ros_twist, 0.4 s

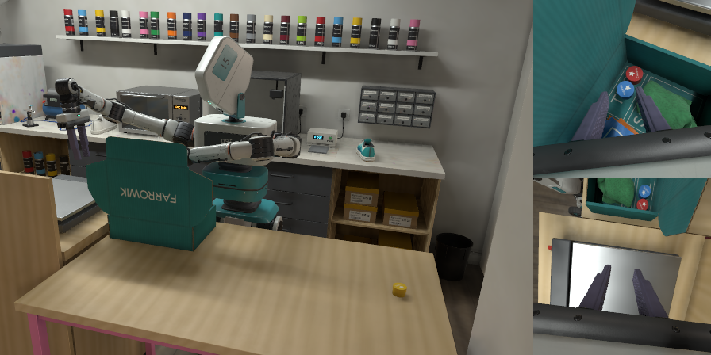R 416 -488 282, 0 14 -99, 100 2 0, 40. L 440 -207 99, 37 -47 -80, -79 -61 -1, 48. Base. Camera 1747 619 747, -91 -25 -32, -28 96 4

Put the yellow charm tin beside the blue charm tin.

right_twist: {linear: {x: 0.000, y: 0.000, z: 0.000}, angular: {x: 0.00, y: 0.00, z: 0.00}}
right_gripper: {position: 0.040}
left_twist: {linear: {x: -0.022, y: 0.097, z: 0.061}, angular: {x: 0.00, y: 0.01, z: 0.05}}
left_gripper: {position: 0.048}
cmd_vel: {linear: {x: 0.000, y: 0.000}, angular: {z: 0.000}}
